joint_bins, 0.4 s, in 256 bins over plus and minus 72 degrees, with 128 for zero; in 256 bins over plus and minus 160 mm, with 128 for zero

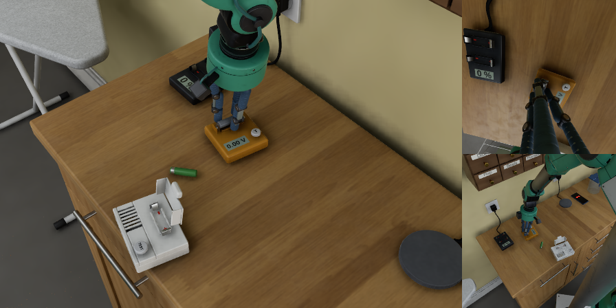R joints -44 17 29 97 20 37 -68, 458 503 41, -12 17 -98, 99 12 -10, 28. Torso joints 147. Camera 567 -267 791, -9 67 -74, 99 11 -3

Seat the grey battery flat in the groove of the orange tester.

129 126 127 129 127 130 128 56 128
